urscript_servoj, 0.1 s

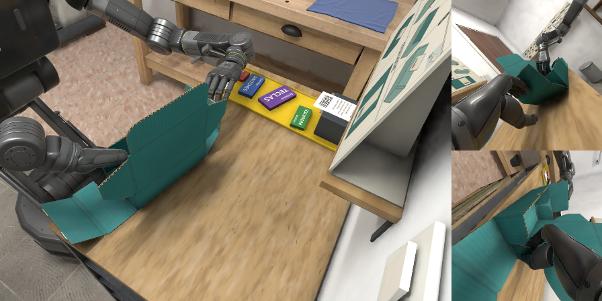R joints 82 47 -78 105 72 -49 -38, 560 -118 41, 55 -9 -83, 7 100 -7, 0, tips 14 38 124, 21 51 126, 4 50 123, -13 47 121, -27 49 109. L joints 51 31 -16 65 115 -81 -80, 581 189 65, 20 -69 -69, -4 70 -71, 53, tips 15 -13 124, 21 -80 126, 4 -81 125, -13 -82 122, -27 -83 109. Torso joints 218. Base. Camera 889 -317 611, -28 57 -77, 86 51 7
servoj([1.4378, 0.8137, -1.3577, 1.8325, 1.2532, -0.8610, -0.6699]) # right
rq_move(255) # right
set_thumb([0.014, 0.038, 0.124]) # right
set_index([0.021, 0.051, 0.126]) # right
set_middle([0.004, 0.050, 0.123]) # right
set_ring([-0.013, 0.047, 0.121]) # right
set_little([-0.027, 0.049, 0.109]) # right
servoj([0.8940, 0.5434, -0.2864, 1.1373, 2.0071, -1.4219, -1.4014]) # left
rq_move(114) # left
set_thumb([0.015, -0.013, 0.124]) # left
set_index([0.021, -0.080, 0.126]) # left
set_middle([0.004, -0.081, 0.125]) # left
set_ring([-0.013, -0.082, 0.122]) # left
set_little([-0.027, -0.083, 0.109]) # left
set_torso([0.218])
set_base([0.000, 0.000, 0.0000])

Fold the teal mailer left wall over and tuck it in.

servoj([1.4266, 0.8083, -1.3664, 1.8137, 1.2654, -0.8590, -0.6819]) # right
set_thumb([0.020, 0.072, 0.107]) # right
set_index([0.019, 0.030, 0.116]) # right
set_middle([0.005, 0.046, 0.121]) # right
set_ring([-0.012, 0.043, 0.119]) # right
set_little([-0.028, 0.049, 0.109]) # right
servoj([0.9115, 0.4942, -0.3009, 1.1653, 1.9882, -1.4147, -1.4492]) # left
rq_move(96) # left
set_thumb([0.015, -0.009, 0.124]) # left
set_index([0.020, -0.085, 0.126]) # left
set_middle([0.004, -0.084, 0.125]) # left
set_ring([-0.013, -0.085, 0.122]) # left
set_little([-0.027, -0.087, 0.109]) # left
set_base([0.000, 0.000, 0.0005])
